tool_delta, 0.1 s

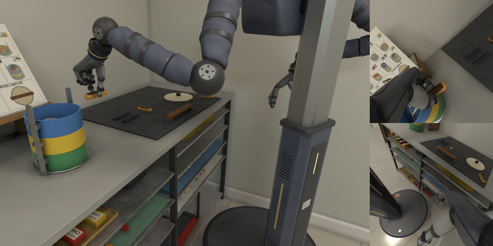R 458 374 1129, 15 92 -36, -97 21 13, 96, tips 15 -12 123, 21 106 124, 4 106 125, -13 107 122, -28 104 102. L -294 242 844, 0 100 0, 82 -1 -57, 10, tips 16 -29 125, 15 -64 125, 6 -44 67, -10 -41 59, -22 -40 54. Base. Camera 1253, 0 39 92, 100 0 0

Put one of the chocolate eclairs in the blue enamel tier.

R500500500t500500500i500500500m500500500r500500500l500500500 L449484492500500481490t500494499i501506499m500500501r500500500l501500500 B500500500
